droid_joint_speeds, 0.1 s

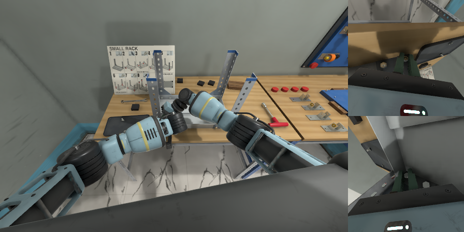R joints 75 9 -61 42 99 -70 -160, 579 -14 24, -12 71 -69, -12 -70 -70, 12. L joints 74 -3 -83 69 20 -96 54, 544 -5 22, 51 35 -79, 15 87 48, 12. Torso joints 477. Base. Head -10 49. Camera 140 -15 576, 65 -11 -75, -17 -99 0

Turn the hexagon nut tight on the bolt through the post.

[0.00, 0.00, 0.00, 0.00, 0.00, 0.00, 0.00, 1.00, -0.23, 0.63, 0.61, 0.82, 0.31, 0.57, 0.13, 0.75, 0.000, 0.000, 0.000, 0.00, 0.00, 0.00]
